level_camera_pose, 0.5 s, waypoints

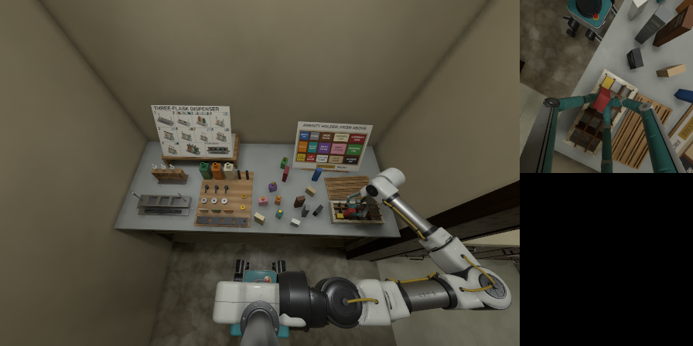R 458 953 343, -10 99 -3, 2 3 100, 14, tips 0 -26 200, 5 4 200, -5 4 200. Base. Camera 1101, -1 87 50, 100 1 0
R615738336490599497502503600014t500500500i500500500m500500500 B500500500

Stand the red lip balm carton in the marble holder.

R617746334490599497503503600000t500516496i492489495m507490496 B500501500
